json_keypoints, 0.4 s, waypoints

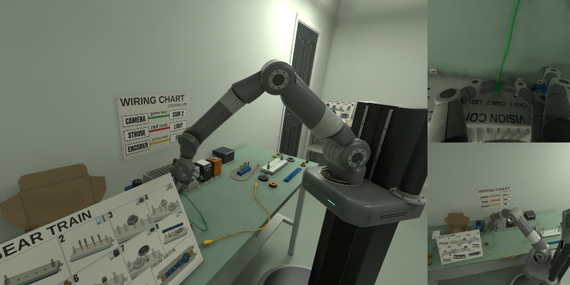R 664 -255 49, 19 -17 -97, 75 67 3, 10, tips 0 -19 157, 30 94 177, 0 14 160, -30 94 177. Base. Camera 703 565 563, -23 -92 -31, -97 23 3
{"arm": {"points": [640.7, -235.2, 165.2, 652.7, -265.3, 48.7, 674.8, -245.5, 49.6], "thumb": [0.0, -19.2, 157.3], "index": [30.3, 94.3, 176.7], "middle": [0.0, 13.8, 160.0], "ring": [-30.3, 93.6, 176.8]}, "base": [0.0, 0.0, 0.000]}

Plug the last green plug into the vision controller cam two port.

{"arm": {"points": [646.1, -245.2, 165.4, 663.1, -271.9, 49.2, 677.8, -258.3, 49.9], "thumb": [0.0, -11.2, 153.2], "index": [30.3, 94.2, 176.8], "middle": [0.0, 1.8, 153.0], "ring": [-30.3, 94.5, 175.8]}, "base": [0.1, 0.0, 0.000]}
